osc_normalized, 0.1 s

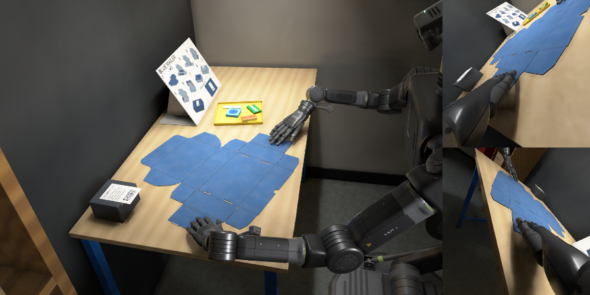R 461 -311 769, 12 14 -98, 62 76 19, 31, tips 56 104 74, 26 143 97, 4 156 99, -17 145 97, -40 123 85. L 623 291 770, 12 -15 -98, -61 77 -19, 30, tips 55 -104 74, 27 -144 97, 5 -155 100, -18 -145 97, -40 -123 85. Base. Camera 328 971 1649, 27 -78 -57, -96 -27 -9

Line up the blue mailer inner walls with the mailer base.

[0.000, 0.000, -0.019, 0.000, 0.000, 0.000, 0.37, 0.000, 0.000, 0.000, 0.000, 0.001, -0.008, 0.000, -0.006, 0.006, 0.000, 0.000, 0.000, 0.000, 0.000, 0.000, 0.000, -0.001, -0.020, 0.000, 0.000, 0.000, 0.39, 0.000, 0.000, 0.000, -0.004, -0.006, 0.000, 0.000, 0.000, 0.000, 0.000, 0.000, 0.000, 0.000, 0.000, 0.000, 0.000, 0.000, 0.000]
